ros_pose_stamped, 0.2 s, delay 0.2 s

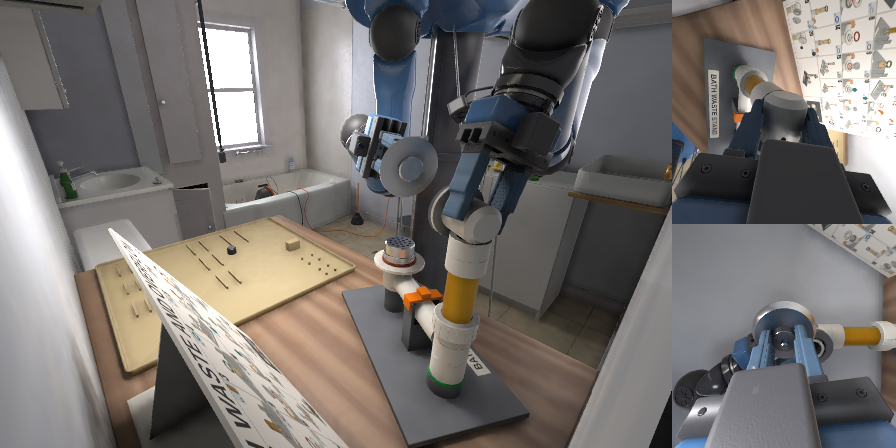R 501 -264 1176, 98 19 -5, 0 -22 -97, 26. L 581 -193 1131, 26 -35 -90, 20 -89 41, 46. Base. Camera 925 -356 1268, -92 0 -39, 0 100 -1
right_pose: {position: {x: 0.5008, y: -0.2645, z: 1.1755}, orientation: {x: -0.606, y: 0.397, z: -0.494, w: 0.481}}
right_gripper: {position: 0.0263}
left_pose: {position: {x: 0.5813, y: -0.1933, z: 1.1311}, orientation: {x: 0.966, y: 0.129, z: 0.109, w: 0.198}}
left_gripper: {position: 0.0463}
base: {forward: 0.0000, left: 0.0000, turn_left: 0.000}

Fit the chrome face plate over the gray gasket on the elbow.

right_pose: {position: {x: 0.4926, y: -0.2481, z: 1.1787}, orientation: {x: -0.591, y: 0.391, z: -0.486, w: 0.511}}
right_gripper: {position: 0.0000}
left_pose: {position: {x: 0.5814, y: -0.1921, z: 1.1308}, orientation: {x: 0.967, y: 0.129, z: 0.106, w: 0.195}}
left_gripper: {position: 0.0365}
base: {forward: -0.0001, left: 0.0000, turn_left: 0.000}
